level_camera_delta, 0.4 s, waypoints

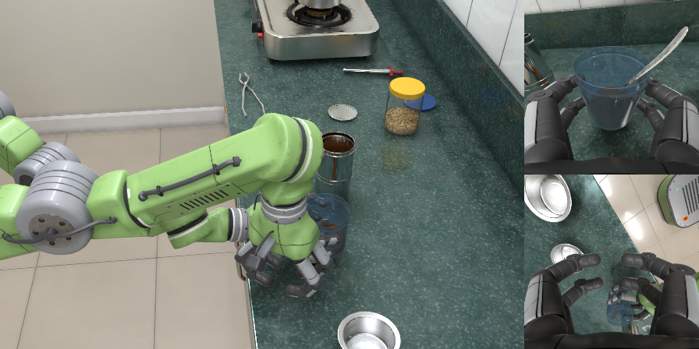R 34 694 606, 2 100 5, -89 0 46, 24, tips 18 -20 131, 18 20 131, -18 20 131, -18 -20 131. L 114 785 813, 95 23 20, 18 10 -98, 71, tips 18 43 146, 18 -44 146, -18 -42 146, -18 42 146. Camera 864, 0 63 78, 100 0 0

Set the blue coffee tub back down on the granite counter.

R502499494502503499499t500500500i500500500m500501500r500500500 L514517499492502501485t500480497i500529495m500529494r500470494
